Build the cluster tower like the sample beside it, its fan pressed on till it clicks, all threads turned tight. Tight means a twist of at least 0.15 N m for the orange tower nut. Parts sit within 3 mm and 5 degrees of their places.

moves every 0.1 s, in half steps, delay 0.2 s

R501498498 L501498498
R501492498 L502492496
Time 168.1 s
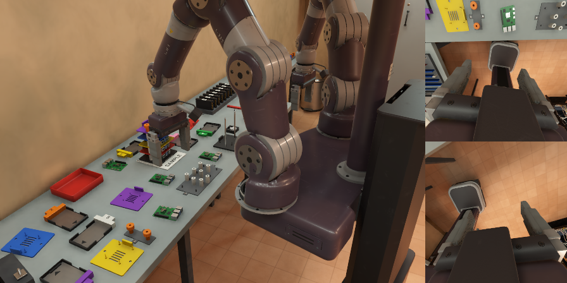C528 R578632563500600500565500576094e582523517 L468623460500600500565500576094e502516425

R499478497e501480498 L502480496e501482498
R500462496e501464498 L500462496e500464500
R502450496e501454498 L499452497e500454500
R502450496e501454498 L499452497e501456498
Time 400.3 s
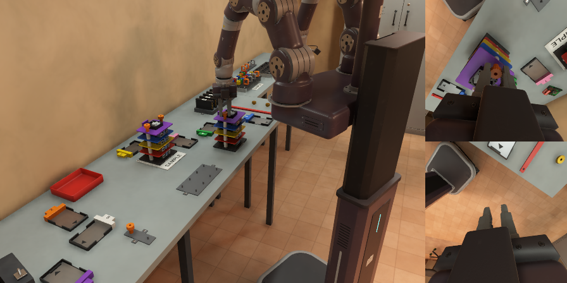C528 R589637644500600500480500598021e605520612 L506649586500600501400500505023e525532554

L503498499499604502500
L503498499500576500500
L501500498500552500500
L501500498500542500500
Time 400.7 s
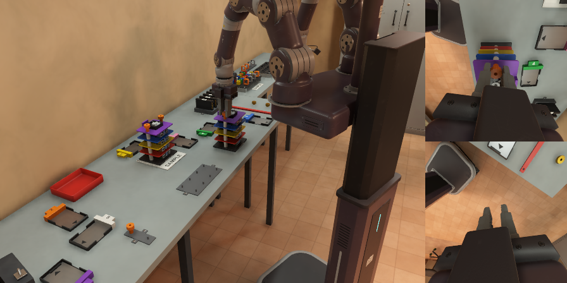C528 R589637644500600500480500598021e605520612 L507649587499600500431499572023e525532554

L503498499502540501500
L503498499500538500500
L501498498500552500500
L501498498500584500500
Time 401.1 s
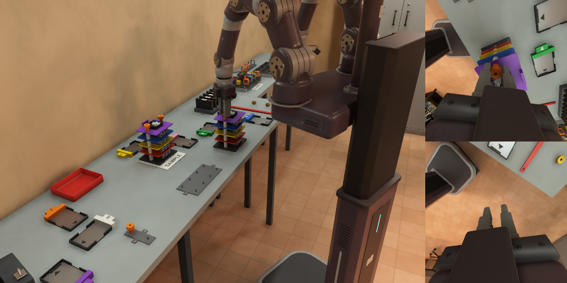C528 R589637644500600500480500598021e605520612 L507649586499600501456499590023e525532554

L503498499500608500500
L503498499500616500500
L501498498500620500500
L501500498500620500500
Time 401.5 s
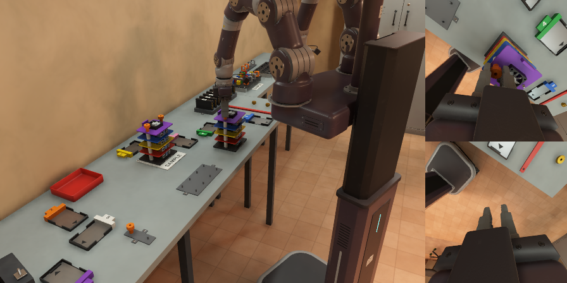C528 R589637644500600500480500598021e605520612 L507649586500600501517500599023e525532554

L501498498499620502500
L501498498499618502500
L501498498500618500500
L501498498500620500500
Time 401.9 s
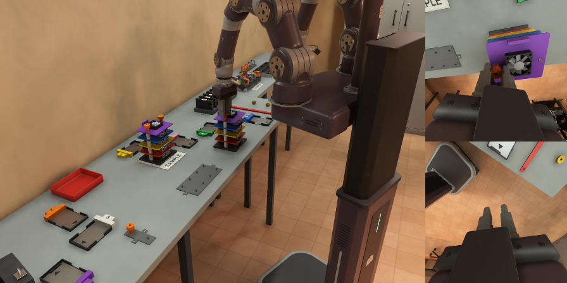C528 R589637644500600500480500598021e605520612 L507649587500600501586500552023e525532554

L501498498499620502500
L501500498499618502500
L499500497500618500500
L499500497502618501500
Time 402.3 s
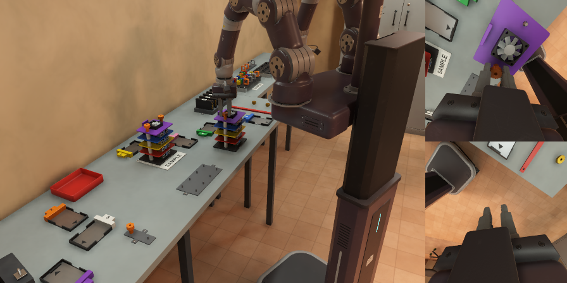C528 R589637644500600500480500598021e605520612 L507649587500600500595500469023e525533554

L499500497501604503500
L499500497499574502500
L498498499500550500500
L498498499500542500500
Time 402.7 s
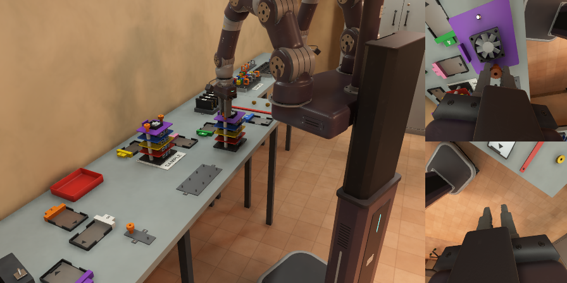C528 R589637644500600500480500598021e605520612 L507649586499600501546501411023e525532554

L498500499500540500500
L501500498502540501500
L501498498502552501500
L501500498500582500500
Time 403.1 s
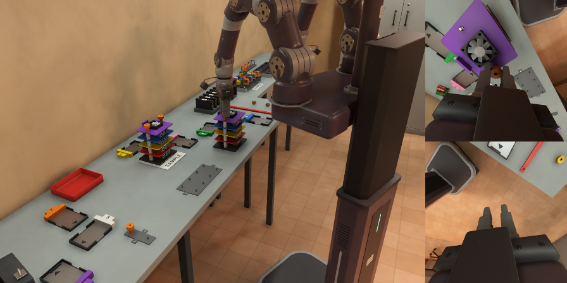C528 R589637644500600500480500598021e605520612 L507649586500600500517501401023e525533554

L501500498500606500500
L501500498500618500500
L500500500500598500500
L500500500500554500500
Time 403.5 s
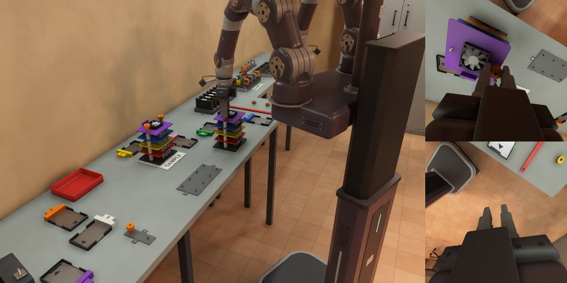C528 R589637644500600500480500598021e605520612 L507649586500600501456500410023e525532554

hold
hold
hold
L501498498
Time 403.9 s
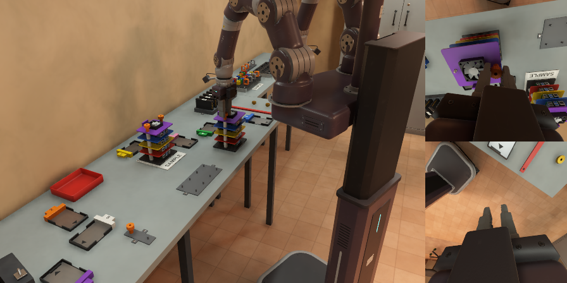C528 R589637644500600500480500598021e605520612 L507649586500600500428500430023e525533554

hold
hold
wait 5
L501498498500500500514
hold
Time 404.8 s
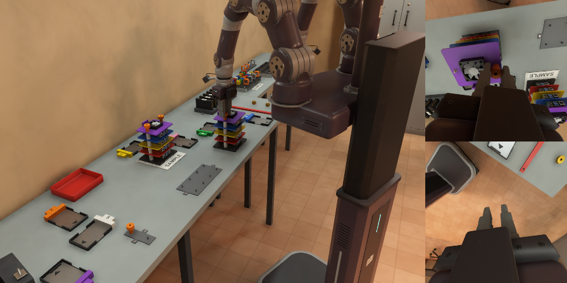C528 R589637644500600500480500598021e605520612 L507649586500600500428500430023e525532554

hold
hold
L502498496500492500500
L501500498502450501500
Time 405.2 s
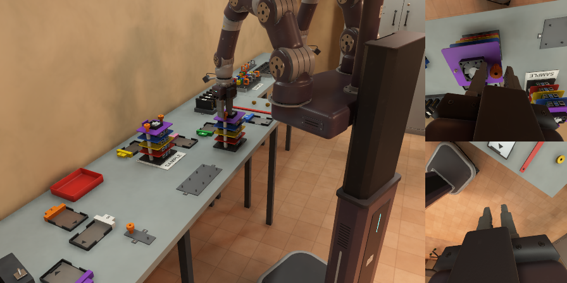C528 R589637644500600500480500598021e605520612 L507649586500600500428500430037e525532554

L500500500502406501500
L501500498500382500500
L501498498500376500500
L501498498500374500500
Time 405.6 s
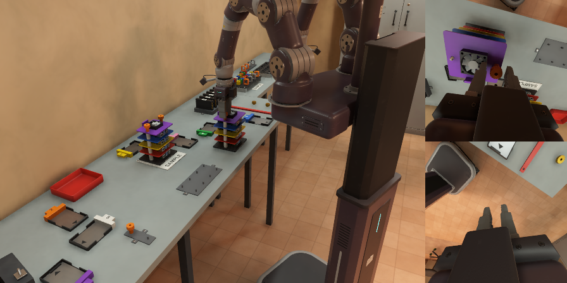C528 R589637644500600500480500598021e605520612 L507649587500600501476501403037e525533554

L499498497501376498500
L499498497501376498500
L499498497500376500500
L501498498500376500500
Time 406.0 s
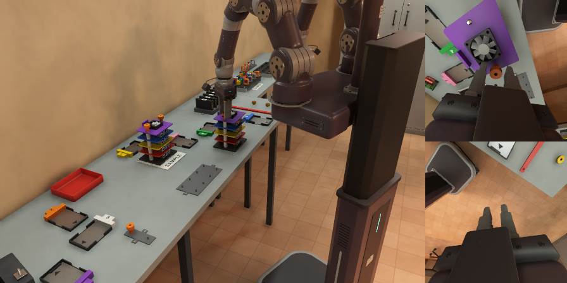C528 R589637644500600500480500598021e605520612 L507649587500600501561501421037e525532554

L502500496500376500500
L502500496500376500500
L501498498501376498500
L501498498501376498500
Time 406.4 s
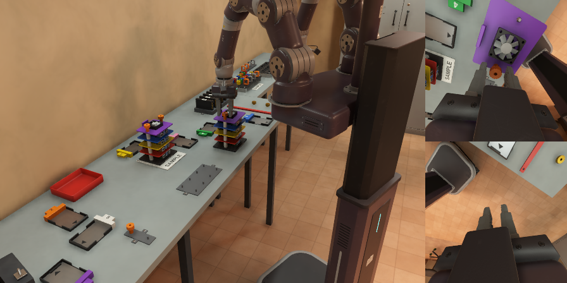C528 R589637644500600500480500598021e605520612 L507649586499600500600501498037e525533554

L499498497500376500500
L499498497500376500500
L501498498502376501500
L501498498503376499500
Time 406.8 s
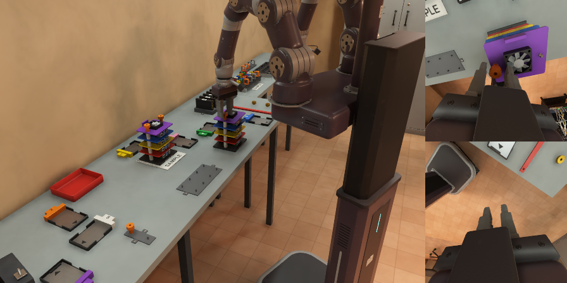C528 R589637644500600500480500598021e605520612 L507649587500600500565500576037e525532554

L502498496501376498500
L501498498501376498500
L501500498500376500500
L501500498500376500500
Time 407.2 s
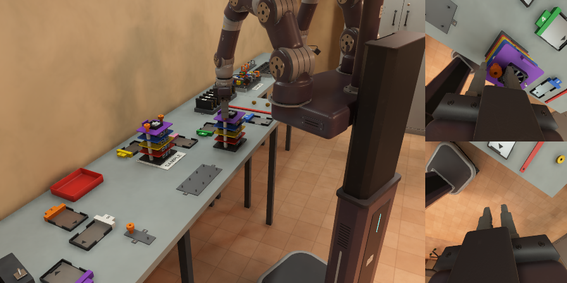C528 R589637644500600500480500598021e605520612 L507649587500600501481499598037e525532554

L501498498500376500500
L499498497500376500500
L499498497502376501500
L501498498502376501500
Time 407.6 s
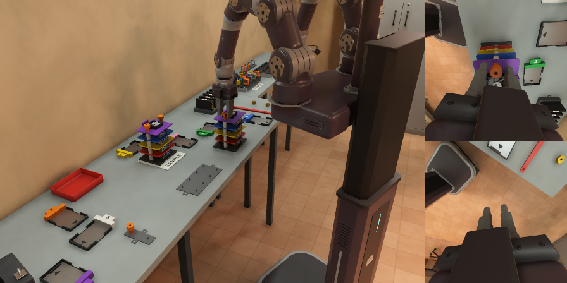C528 R589637644500600500480500598021e605520612 L507649587500600500412500548037e525532555

L502498496503384499500
L502498496501426498500
L499500497500470500500
hold
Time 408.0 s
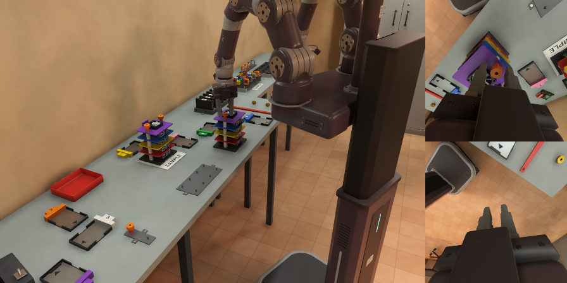C528 R589637644500600500480500598021e605520612 L507649586500600501403500474037e525532554

L501498498
hold
hold
L500498496
hold
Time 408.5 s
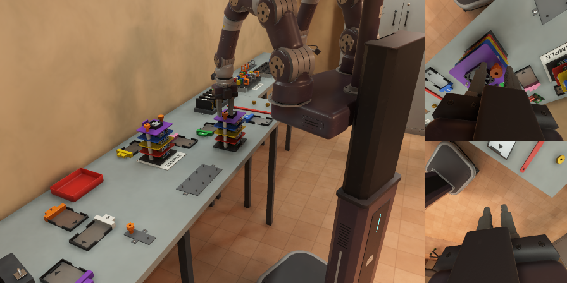C528 R589637644500600500480500598021e605520612 L507649587499600501404500472037e525532554

L500500496
hold
hold
hold
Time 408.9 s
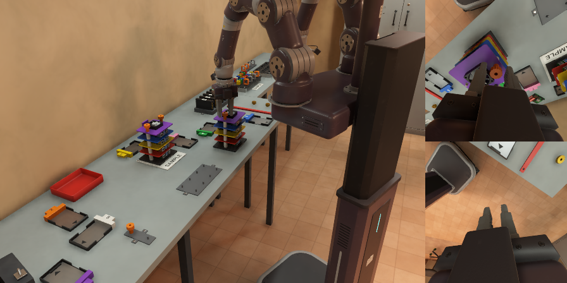C528 R589637644500600500480500598021e605520612 L507649586499600501404500472037e525532554

L501498498500500500483
hold
hold
hold
L501498498500526500500
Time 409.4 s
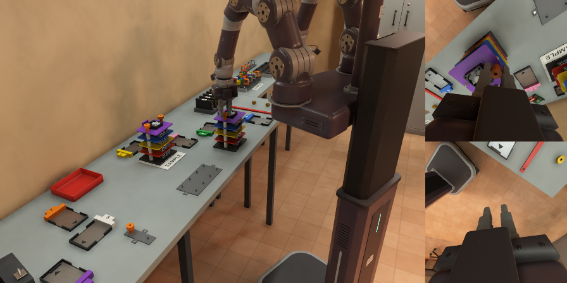C528 R589637644500600500480500598021e605520612 L507649586500600501404500472023e525532554

L501498498500574500500
L501498498500610500500
L501498498500624500500
L501498498500626500500
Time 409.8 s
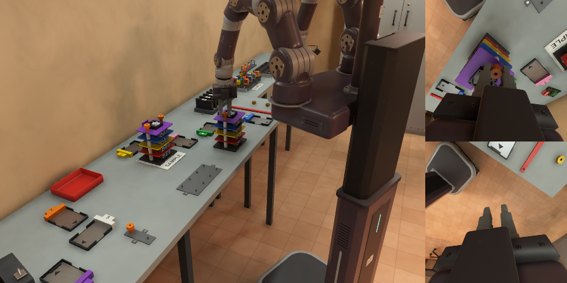C528 R589637644500600500480500598021e605520612 L507649586500600501401500516023e525532554

L501498498500624500500
L501498498499624502500
L501498498499626502500
L502498496500608500500
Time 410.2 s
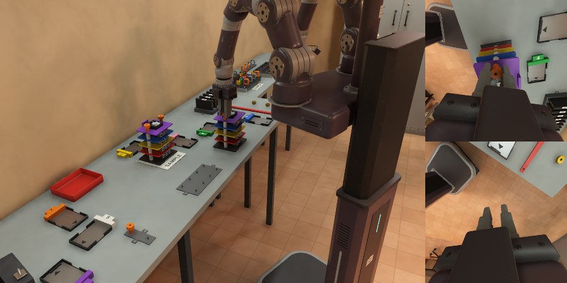C528 R589637644500600500480500598021e605520612 L506649586500600501450499587023e525532554

L502498496500574500500
L502498496500550500500
L502498496500542500500
L502498496500540500500
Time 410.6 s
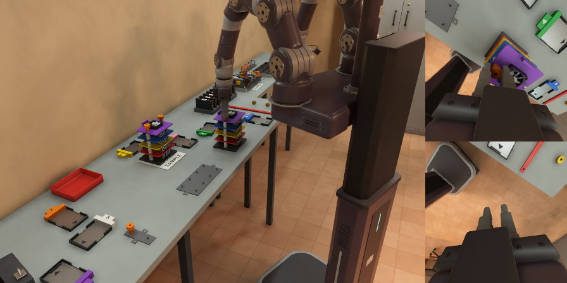C528 R589637644500600500480500598021e605520612 L507649586499600501508499600023e525532554

L502498496500540500500
L502498496500558500500
L501498498500590500500
L501498498500614500500
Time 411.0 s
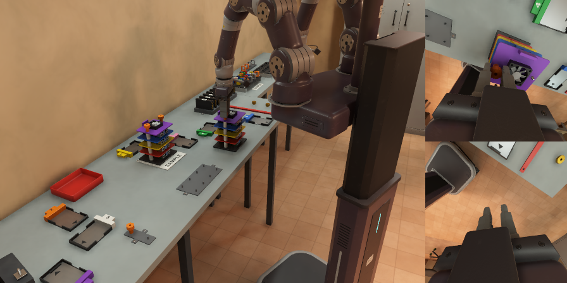C528 R589637644500600500480500598021e605520612 L507649586499600501541499591023e525532554

L502498496500624500500
L502498496499624502500
L502498496499624502500
L502498496499624502500
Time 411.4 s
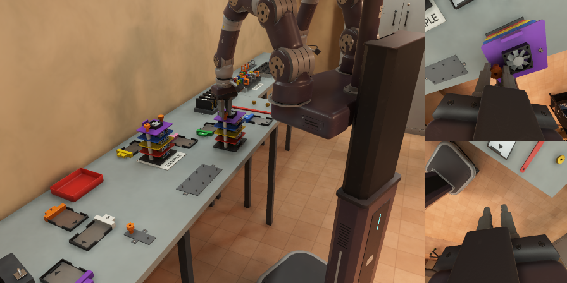C528 R589637644500600500480500598021e605520612 L507649586500600501596500530023e525532554

L501498498500624500500
L499498497500626500500
L499498497499624502500
L501498498501626503500
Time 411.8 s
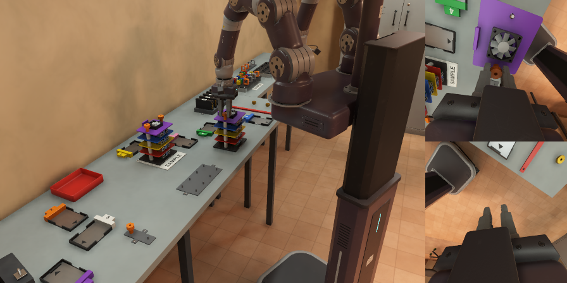C528 R589637644500600500480500598021e605520612 L507649586500600501583500444023e525532554

L501498498501624503500
L501498498500624500500
L501498498500624500500
L501498498500606500500
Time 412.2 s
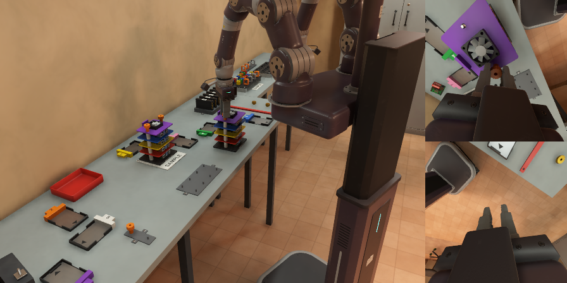C528 R589637644500600500480500598021e605520612 L507649586500600501508501400023e525532554

L501498498502574501500
L501498498502552501500
L501498498500542500500
L501498498500540500500
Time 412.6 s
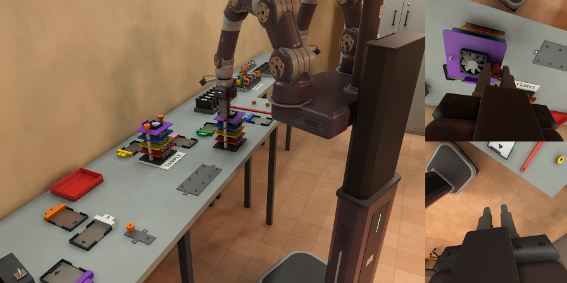C528 R589637644500600500480500598021e605520612 L507649586500600501451501413023e525532554

L501498498500540500500
L501498498502532501500
L501498498502516501500
hold
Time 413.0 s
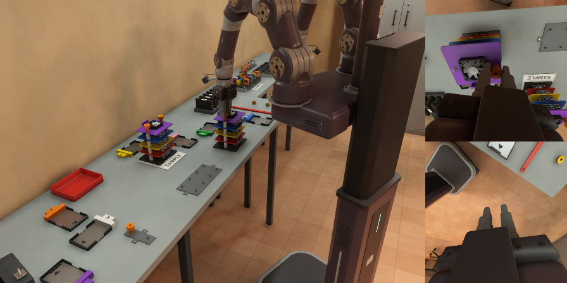C528 R589637644500600500480500598021e605520612 L507649586500600501429501430023e525532554

hold
L501498498500500500514
hold
hold
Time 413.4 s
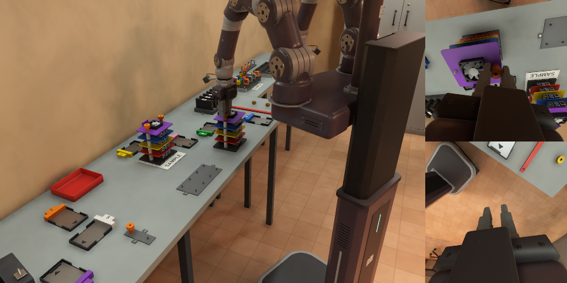C528 R589637644500600500480500598021e605520612 L507649586500600501428501431034e525532554

hold
L499500497500492500500
L499500497500450500500
L501498498500404500500
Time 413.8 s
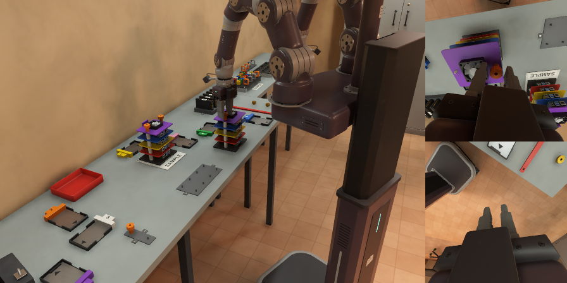C528 R589637644500600500480500598021e605520612 L507649586500600501429501430037e525532554

L501498498500380500500
L501498498500376500500
L501498498500376500500
L501498498501376498500
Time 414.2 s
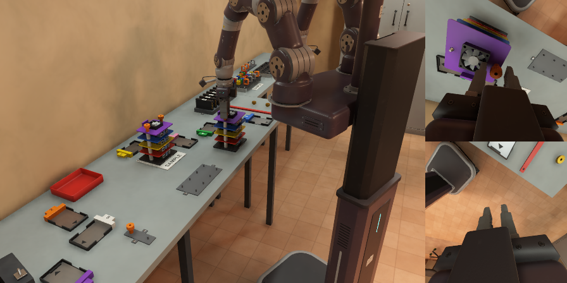C528 R589637644500600500480500598021e605520612 L507649586499600501497501400037e525532555

L499498497501376498500
L500498496500374500500
L502498496500374500500
L501498498500376500500
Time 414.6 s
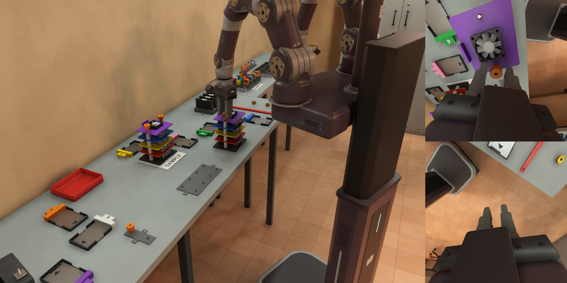C528 R589637644500600500480500598021e605520612 L507649586500600501576501435037e525532554

L501498498501376498500
L501498498501374498500
L499498497500376500500
L499498497500376500500
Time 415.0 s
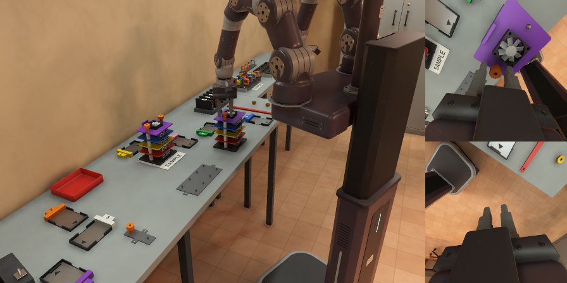C528 R589637644500600500480500598021e605520612 L507649586500600501598500519037e525532554

L501498498500378500500
L501498498501376498500
L501498498503376499500
L501500498502376501500
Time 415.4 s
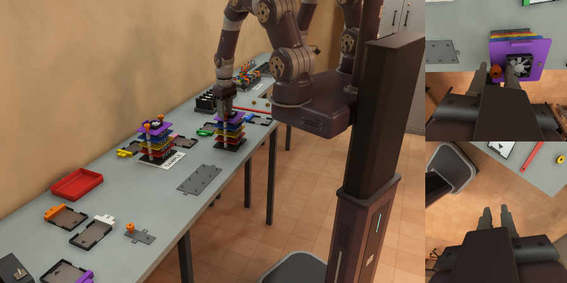C528 R589637644500600500480500598021e605520612 L507649586500600500547500588037e525532555

L502498496500376500500
L501498498501376498500
L499498497501374498500
L499498497500376500500
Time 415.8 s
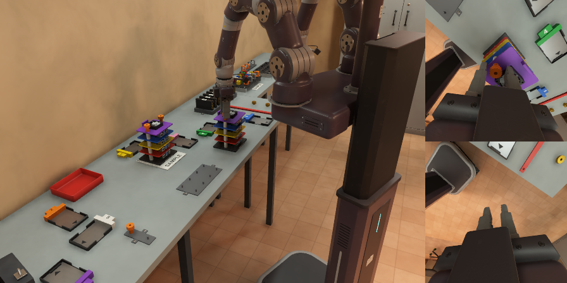C528 R589637644500600500480500598021e605520612 L507649586500600501460499592037e525532554

L501498498500376500500
L501498498502374501500
L501498498502376501500
L502498496500386500500
